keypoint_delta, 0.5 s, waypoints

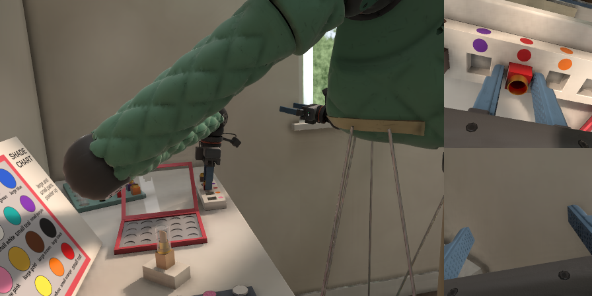R 263 152 1445, -79 -17 58, 59 -1 80, 110. L -62 335 1074, -14 99 -2, 18 0 -98, 33. Base. Camera 1155, -1 20 98, 100 5 0

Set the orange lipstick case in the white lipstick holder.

R500500500499501499499501499 L480440520499500500501500500 B500500500
